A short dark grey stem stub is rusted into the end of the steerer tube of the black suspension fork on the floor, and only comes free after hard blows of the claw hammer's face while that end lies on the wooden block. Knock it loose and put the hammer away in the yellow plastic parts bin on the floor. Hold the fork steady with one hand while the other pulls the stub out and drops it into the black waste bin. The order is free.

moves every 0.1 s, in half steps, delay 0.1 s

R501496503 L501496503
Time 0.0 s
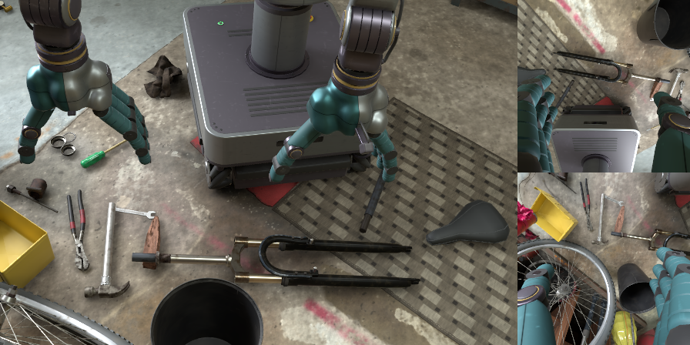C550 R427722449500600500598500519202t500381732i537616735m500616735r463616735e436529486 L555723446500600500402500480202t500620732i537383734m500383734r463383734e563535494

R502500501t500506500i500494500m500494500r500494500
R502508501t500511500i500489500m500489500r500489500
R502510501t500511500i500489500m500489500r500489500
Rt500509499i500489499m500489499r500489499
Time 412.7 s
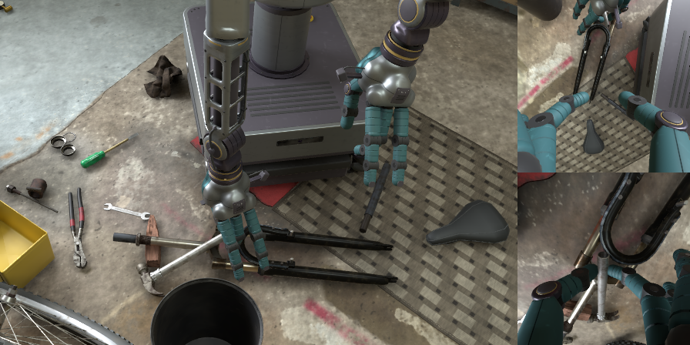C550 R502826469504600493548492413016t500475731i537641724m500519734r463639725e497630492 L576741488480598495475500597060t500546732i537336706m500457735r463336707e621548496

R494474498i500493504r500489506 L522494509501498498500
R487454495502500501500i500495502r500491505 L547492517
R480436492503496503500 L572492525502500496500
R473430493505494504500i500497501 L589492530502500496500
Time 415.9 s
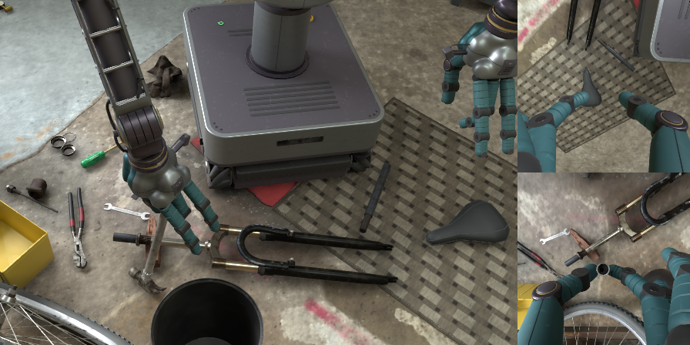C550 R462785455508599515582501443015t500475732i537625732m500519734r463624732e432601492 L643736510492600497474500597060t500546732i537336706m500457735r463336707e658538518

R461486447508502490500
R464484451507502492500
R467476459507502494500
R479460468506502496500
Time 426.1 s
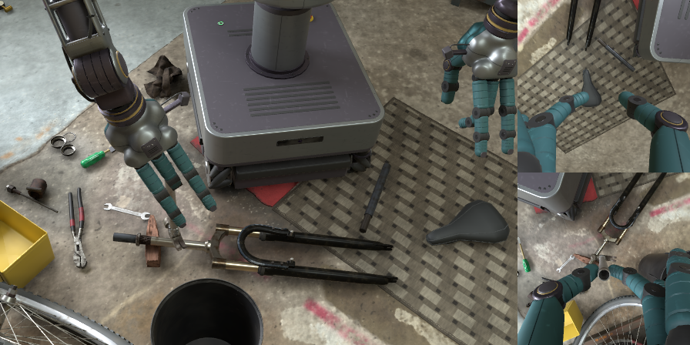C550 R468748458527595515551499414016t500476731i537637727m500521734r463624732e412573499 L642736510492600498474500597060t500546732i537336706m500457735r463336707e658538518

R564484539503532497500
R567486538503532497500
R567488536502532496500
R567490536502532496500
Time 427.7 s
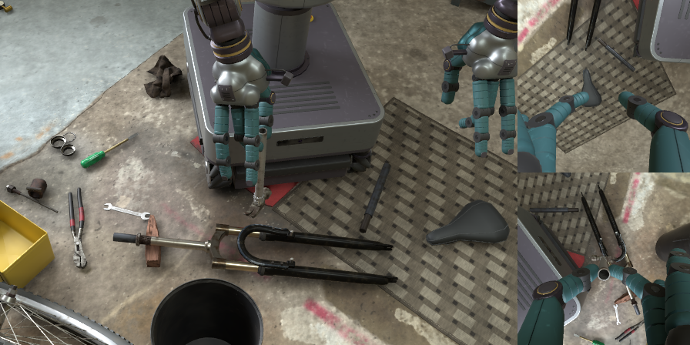C550 R521745484529595486457500410016t500476731i537637727m500521734r463624732e470556472 L643736510492600497474500597060t500546732i537336706m500457735r463336707e658538518

R563504532501532498500
R563504532501532498500
R561506531501532498500
R563506532500532500500e560540501
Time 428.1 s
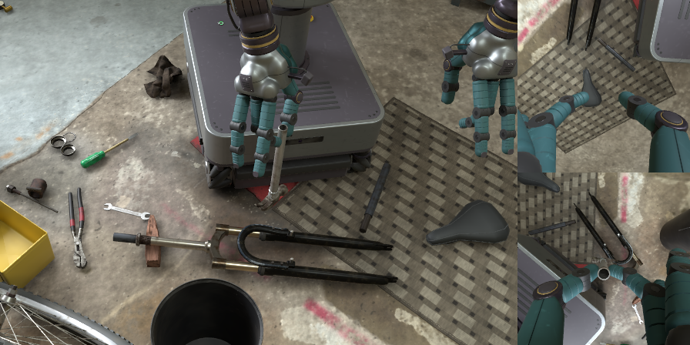C550 R533747490525595480437500422016t500476731i537637727m500521734r463624732e483562470 L643736510492600497474500597060t500546732i537336706m500457735r463336707e658538518

R561508531498532499500e562540502
R561506529499532497500e559540505
R560508529499532497500e549546507
R560506529499532497500
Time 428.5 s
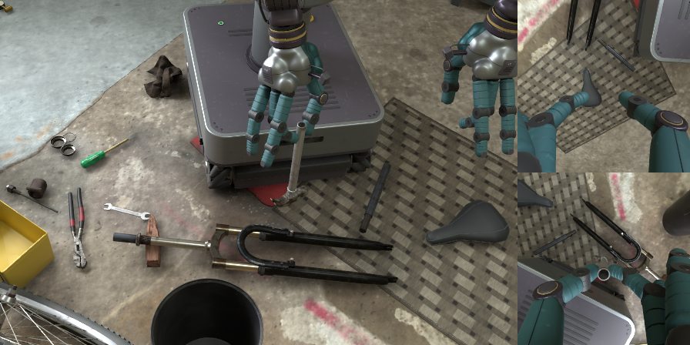C550 R545749496520595474420500440016t500476731i537637727m500521734r463624732e496570471 L643736510492600497474500597060t500546732i537336706m500457735r463336707e658538517

R561506531501532498500
R561506529501532498500
R560508527498530499500
R556512527498530499500
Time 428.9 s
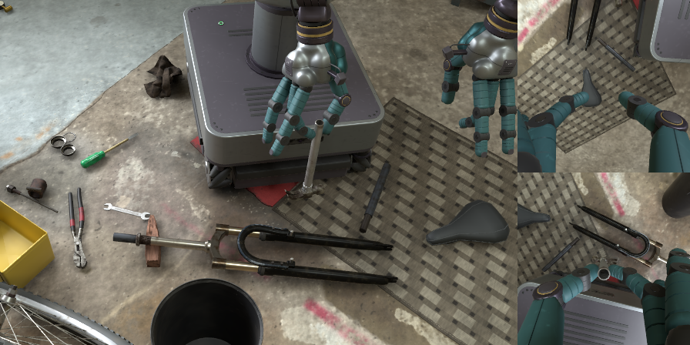C550 R557752502513595471408500460016t500476731i537637727m500521734r463624732e506579473 L643736510492600497474500597060t500546732i537336706m500457735r463336707e658538517

R548520524499526497500
R538530518499520497500
R523546512499512497500
R514554508499506497500
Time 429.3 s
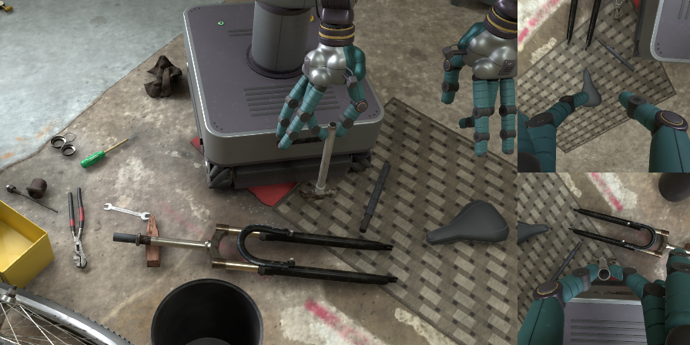C550 R566758506507595468403499477016t500476731i537637727m500521734r463624732e515590477 L643736510492600497474500597060t500546732i537336706m500457735r463336707e658538517

R505558504
R499552502
R497540501
R499524502
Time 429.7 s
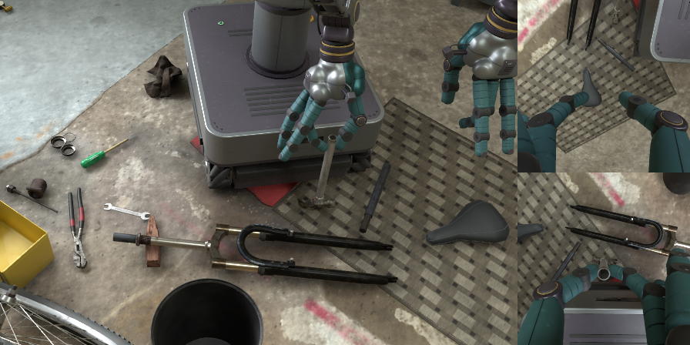C550 R568771507506594468402500479016t500476731i537637727m500521734r463624732e517601481 L643736510492600497474500597060t500546732i537336706m500457735r463336707e658538517

R499510502
R497498501501500498500
hold
hold
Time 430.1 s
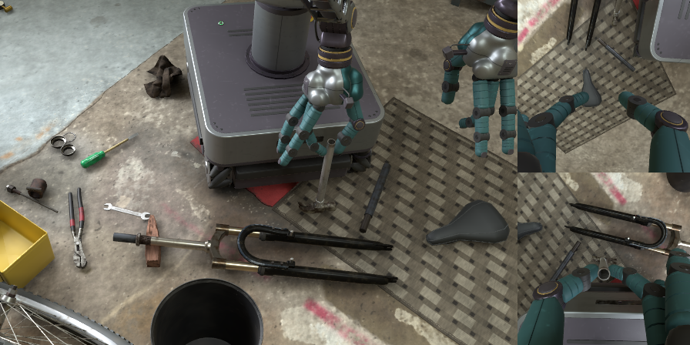C550 R568774507507594468402500479016t500476731i537637727m500521734r463624732e517605482 L643736510492600497474500597060t500546732i537336706m500457735r463336707e658538517

hold
hold
hold
R498496499
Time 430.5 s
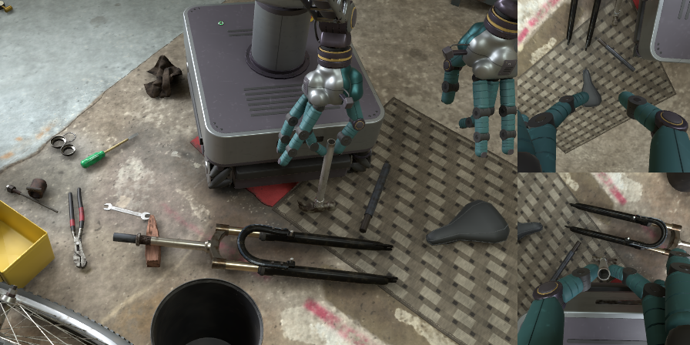C550 R568774507508594468402501479016t500476731i537637727m500521734r463624732e516605482 L643736510492600497474500597060t500546732i537336706m500457735r463336707e658538517

hold
hold
hold
R497494501
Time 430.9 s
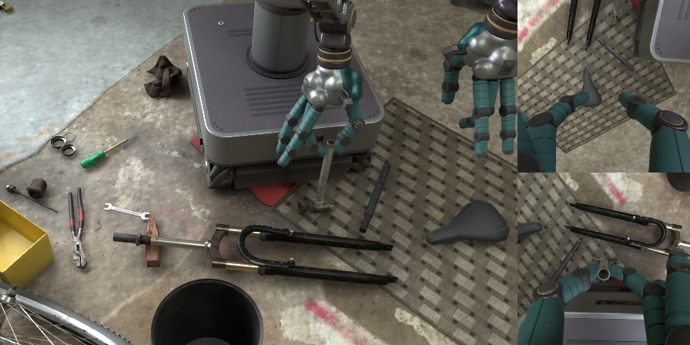C550 R567774506508594468402501479016t500476731i537637727m500521734r463624732e516605482 L643736510492600497474500597060t500546732i537336706m500457735r463336707e658538517

R499500502
R499504502
R499506502
R499504502
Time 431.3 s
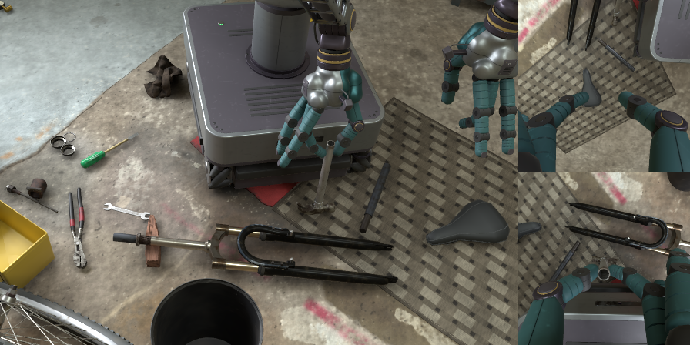C550 R567776506507594468402501479016t500476731i537637727m500521734r463624732e516606482 L643736510492600497474500597060t500546732i537336706m500457735r463336707e658538517

R499504502
R499504502
R499504502
R499504502
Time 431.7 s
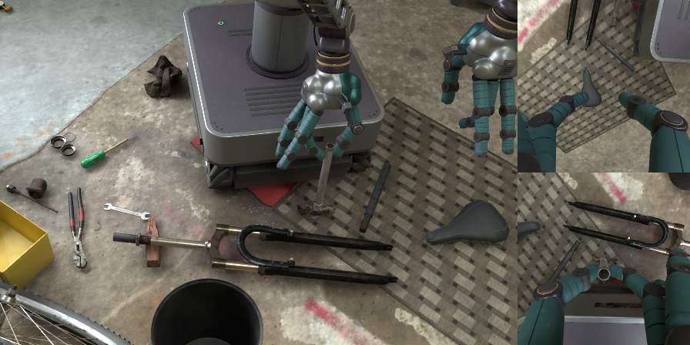C550 R567778507507594468402500479016t500476731i537637727m500521734r463624732e516607483 L643736510492600497474500597060t500546732i537336706m500457735r463336707e658538517

R500502500
R500502500
R499502502
R499502502
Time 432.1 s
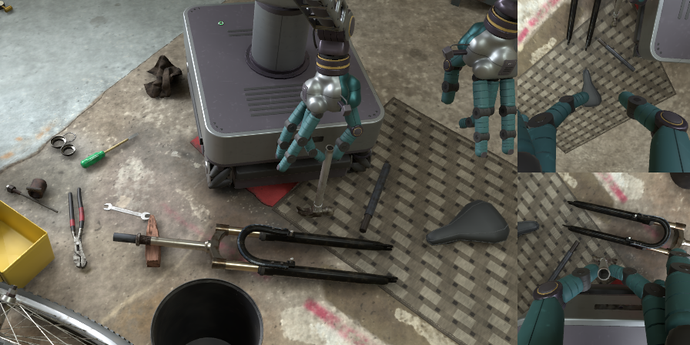C550 R567780506507594468402501479016t500476731i537637727m500521734r463624732e516609484 L643736510492600497474500597060t500546732i537336706m500457735r463336707e658538517

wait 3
R497498501
R498502499t500513495i500504498m500479491
Rt500505499i500501499m500493498
Rt500499500i500499500m500501500
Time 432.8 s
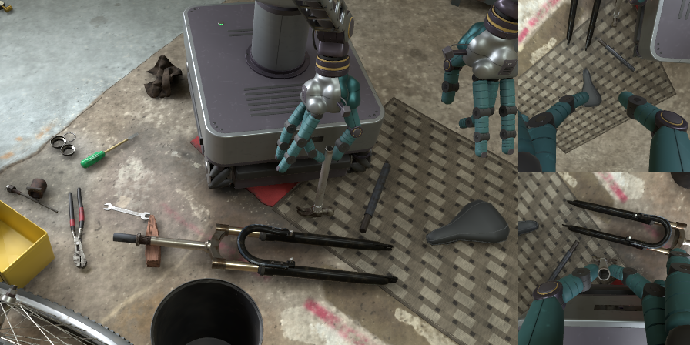C550 R567781506508594468402501479016t500476731i537638727m500521734r463624732e516610484 L643736510492600497474500597060t500546732i537336706m500457735r463336707e658538517

Rt500499500i500499501m500501500
Rt500498500i500496503m500502500
R499500502t500498500m500502500
Rt500494500i500506496m500506500r500510496
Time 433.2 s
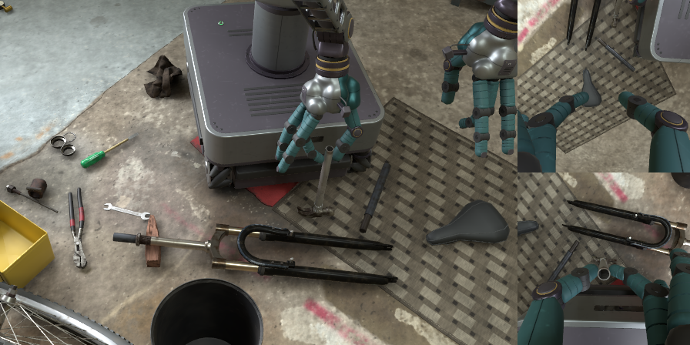C550 R567781506508594468402501479020t500474732i537638727m500523734r463624732e516610484 L643736510492600497474500597060t500546732i537336706m500457735r463336707e658538517

Rt500488500i500511493m500510500r500524487
Rt500487499i500521486r500527485
Rt500489499i500514490r500524484
Rt500497500i500517486r500518487
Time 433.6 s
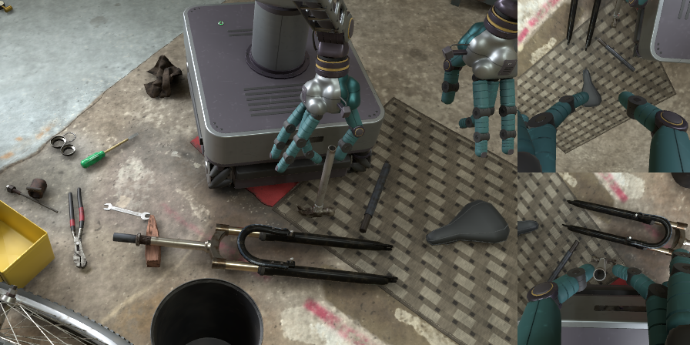C550 R567781506508594468402501479038t500465732i537644723m500531734r463644722e516610484 L643736510492600497474500597060t500546732i537336706m500457735r463336707e658538517

Rt500501500i500513489r500512490
Rt500503501r500508494
Ri500505495
Rr500502498
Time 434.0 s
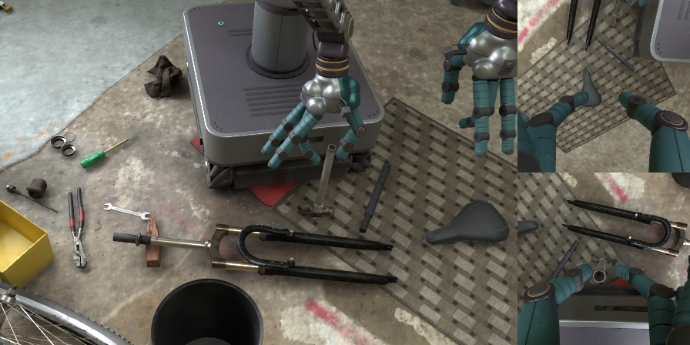C550 R567781506508594468402501479043t500462731i537662709m500533734r463662708e516610485 L643736510492600497474500597060t500546732i537336706m500457735r463336707e658538517

Rt500501500
Ri500501499
hold
Ri500501500
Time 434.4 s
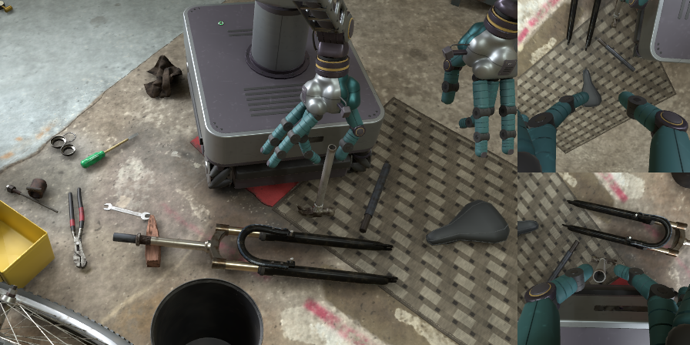C550 R567781506508594468402501479042t500463732i537663707m500533734r463664707e516610484 L643736510492600497474500597060t500546732i537336706m500457735r463336707e658538517

hold
R500484500t500495500m500506500
R500462500t500492500m500509500
R500436500t500492500
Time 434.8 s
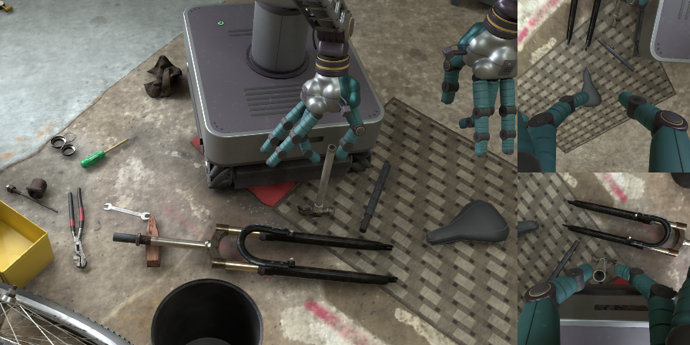C550 R568779507508594468402501479046t500461732i537665706m500536734r463664707e516609484 L643736510492600497474500597060t500546732i537336706m500457735r463336707e658538517

R500416500500502500500m500505500
R491412496500504500500
R476424490500508500500
R454448479501516498500
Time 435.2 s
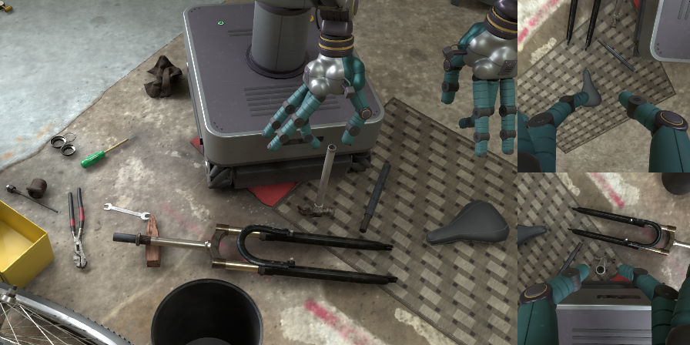C550 R566763506508594468402501481059t500455732i537664707m500542734r463664707e514598479 L643736510491600497474500597060t500546732i537336706m500457735r463336707e658538517

R432472470502524494500
R416492463501530492500
R405502459501532492500
R402506460502534490500
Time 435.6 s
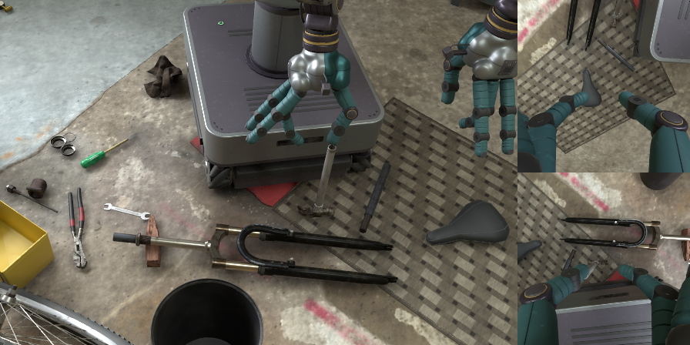C550 R553759500506595468400505498060t500455732i537664707m500543734r463664707e500593475 L643736510492600498474500597060t500546732i537336706m500457735r463336707e658538517

R399506456501534492500
R398508458501534492500
R400508459501532492500
R400508459501532492500
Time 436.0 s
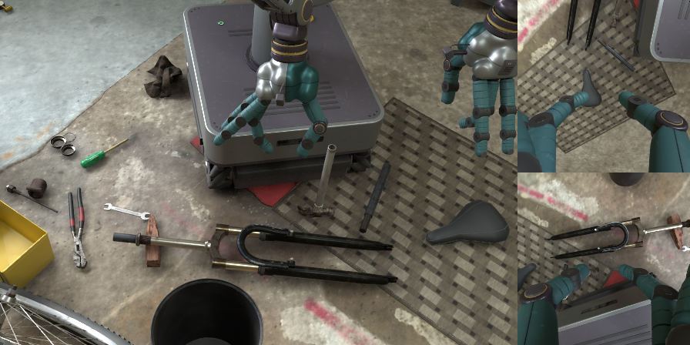C550 R533761492504595469403511522060t500455732i537664707m500543734r463664707e476593475 L643736510492600497474500597060t500546732i537336706m500457735r463336707e658538518

R403506458501532492500
R408506460501532492500
R419504467501528492500
R430504471500522494500
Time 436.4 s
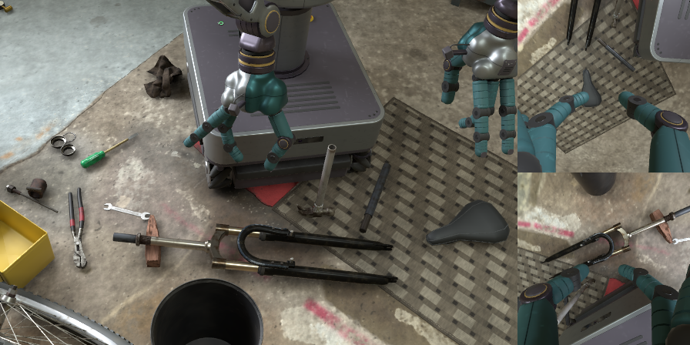C550 R514763483503595469412517544060t500455732i537664707m500543734r463664707e454591480 L643736510492600497474500597060t500546732i537336706m500457735r463336707e658538517

R443502477500518496500
R461500484499512497500
R483498495
hold
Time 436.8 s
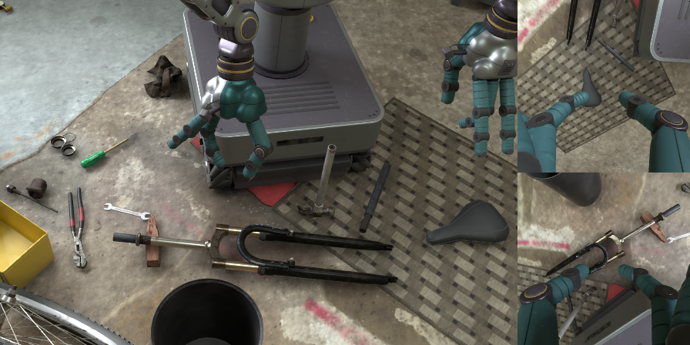C550 R504763479503595470418519554060t500455732i537664707m500543734r463664707e441590484 L643736510492600497474500597060t500546732i537336706m500457735r463336707e658538518

R500498500
R500498500
Rt500499500m500501500
Rt500489503i500493505m500511503r500494505
Rt500465507i500481514m500530505r500479516
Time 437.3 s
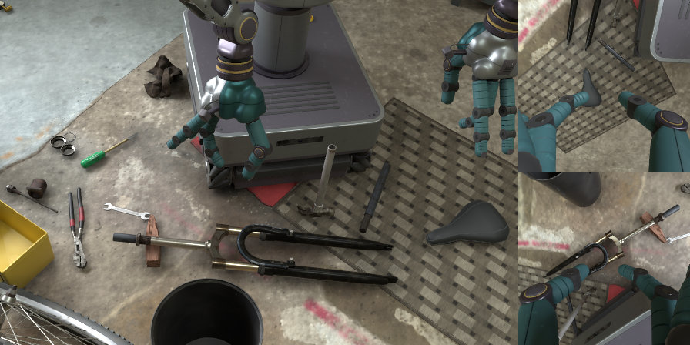C550 R503763479502595469418519553060t500455732i537664707m500543734r463664707e441590484 L643736510492600497474500597060t500546732i537336706m500457735r463336707e658538517

Rt500444504i500470520m500557503r500471520
Rt500438497i500465520m500559498r500469519
Rt500458495i500471515m500544495r500472514
Rt500477495i500481508m500522495r500480509
